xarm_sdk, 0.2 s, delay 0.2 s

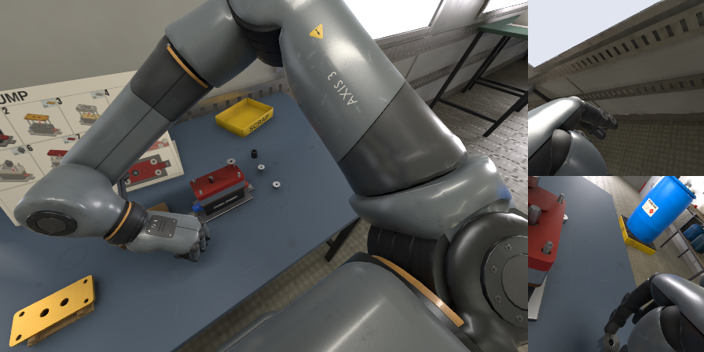R 335 -1 880, -1 0 -100, -48 -88 0, 6, tips 16 31 123, 25 61 124, 6 45 64, -14 43 57. L 313 566 1011, 0 1 -100, -70 -71 -1, 96, tips 17 13 122, 29 -106 123, 6 -107 125, -18 -107 121. Base. Camera 118 -41 1285, 57 -35 -74, -52 -85 0
right.set_servo_cartesian([335.1, -1.2, 880.1, -180.0, 0.4, -28.6])
right.set_gripper_position(51)
right.move_thumb(16.1, 30.9, 122.7)
right.move_index(24.8, 61.1, 124.1)
right.move_middle(5.6, 45.1, 63.5)
right.move_ring(-13.6, 42.8, 56.6)
left.set_servo_cartesian([312.8, 566.4, 1011.1, -179.5, 0.3, -44.5])
left.set_gripper_position(850)
left.move_thumb(16.9, 12.7, 122.0)
left.move_index(29.1, -106.0, 123.5)
left.move_middle(5.6, -106.9, 124.6)
left.move_ring(-18.0, -107.0, 121.0)
base.move(0.0, 0.0, 0.0)

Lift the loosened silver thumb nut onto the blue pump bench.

right.set_servo_cartesian([333.0, -0.4, 843.8, -180.0, 0.9, -30.6])
right.set_gripper_position(64)
right.move_thumb(16.2, 29.8, 122.7)
right.move_index(24.8, 62.2, 124.1)
right.move_middle(5.6, 45.1, 63.4)
right.move_ring(-13.5, 42.9, 56.7)
left.set_servo_cartesian([312.6, 566.4, 1011.1, -179.5, 0.3, -44.5])
